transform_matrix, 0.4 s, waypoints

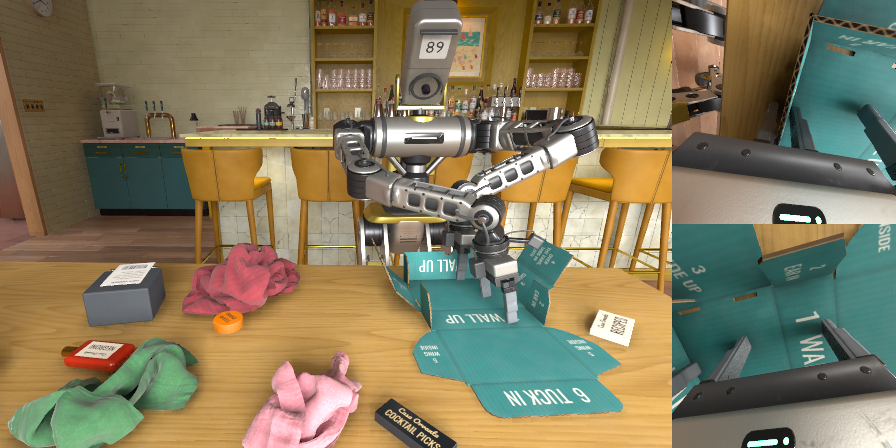R 511 67 17, 0 23 -97, 100 2 0, 100. L 349 42 15, 4 0 -100, 100 1 4, 18. Base. Camera 1191 -316 402, -96 5 -28, 5 100 0
right matrix: -0.016 1.000 -0.003 0.511 0.973 0.016 0.230 0.067 0.230 0.001 -0.973 0.017; gripper: 0.100
left matrix: -0.011 0.999 0.038 0.349 1.000 0.011 0.001 0.042 0.001 0.038 -0.999 0.015; gripper: 0.018
base: 0.000 0.000 0.000

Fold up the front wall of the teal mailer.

right matrix: -0.014 1.000 -0.003 0.510 0.974 0.014 0.227 0.067 0.227 0.000 -0.974 -0.002
left matrix: -0.011 0.999 0.039 0.352 1.000 0.011 0.001 0.043 0.001 0.039 -0.999 0.012; gripper: 0.000
